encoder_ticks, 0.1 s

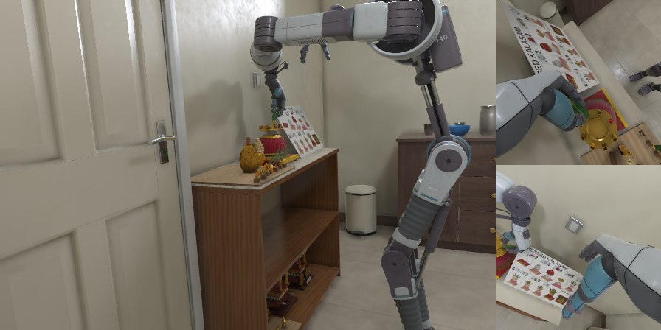R joints 94 88 -52 117 85 -83 29, 549 -487 1335, 0 0 -100, 100 0 0, 119, tips 21 -14 152, 30 130 154, 6 130 155. L joints 109 0 -101 70 101 -81 -22, 665 -184 1067, -4 58 -81, 4 82 58, 15, tips 22 -40 153, 34 -76 155, 9 -76 155. Torso joints 534. Base. Camera -133 1552 1119, 48 -86 -16, -87 -48 -6
3123,3051,1461,3382,3013,1105,2376,119,21,-14,152,30,130,154,6,130,155,3284,2050,902,2846,3199,1126,1801,15,22,-40,153,34,-76,155,9,-76,155,534,0,0,2048

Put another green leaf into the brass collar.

3124,3052,1463,3383,3014,1104,2376,119,21,-14,152,30,130,154,6,130,155,3290,2048,901,2858,3202,1128,1813,27,22,-34,153,34,-82,155,9,-82,155,534,0,0,2048
